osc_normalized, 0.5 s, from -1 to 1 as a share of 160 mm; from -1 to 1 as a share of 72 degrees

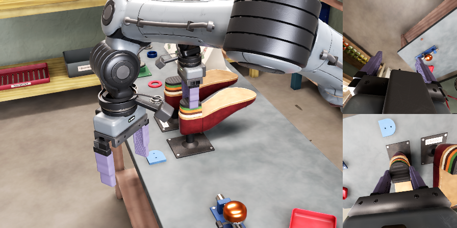R 560 -44 171, 0 1 -100, 77 -64 0, 51. L 386 483 337, 0 0 -100, 0 -100 0, 94. Base. Camera -83 1016 866, 48 -71 -51, -84 -54 -4

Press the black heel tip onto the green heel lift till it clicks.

[0.004, 0.002, 0.027, 0.000, 0.000, 0.000, 0.13, 0.000, 0.000, 0.000, 0.000, 0.000, 0.000, -1.00, 0.000, 0.000, 0.000]
